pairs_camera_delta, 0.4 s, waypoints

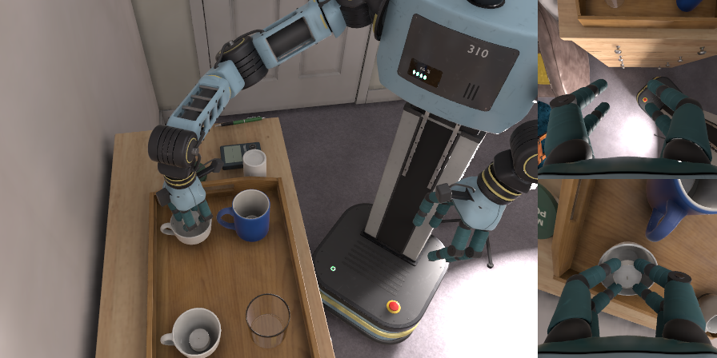R -166 80 942, -1 62 79, 62 62 -48, 15, tips 19 -16 130, 19 16 130, -19 15 130, -19 -15 130. L 282 99 755, -38 62 69, -15 -77 61, 51, tips 19 34 131, 19 -34 131, -19 -34 131, -19 34 131. Camera 873, 0 -62 -78

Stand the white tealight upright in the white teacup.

R: position x=+0 y=+10 z=+13 rotation rx=-0.1 ry=+0.0 rz=+0.1 grip=-15 thumb thumb_x=-1 thumb_y=+4 thumb_z=-1 index index_x=+0 index_y=-10 index_z=-3 middle middle_x=+0 middle_y=-7 middle_z=-2 ring ring_x=+0 ring_y=+11 ring_z=-4 | L: position x=+0 y=+0 z=+0 grip=+1 thumb thumb_x=+0 thumb_y=+0 thumb_z=+0 index index_x=+0 index_y=+0 index_z=+0 middle middle_x=+0 middle_y=+0 middle_z=+0
